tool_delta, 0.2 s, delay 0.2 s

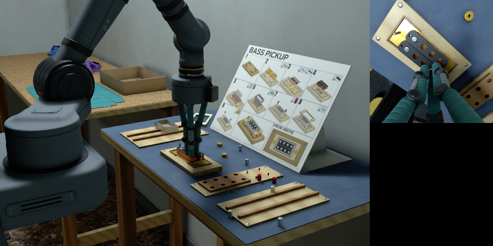R 15 446 1146, 0 100 0, 92 0 40, 9. Base. Camera 493, 0 31 95, 100 1 0

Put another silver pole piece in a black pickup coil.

R500501496500500500514 B500500500
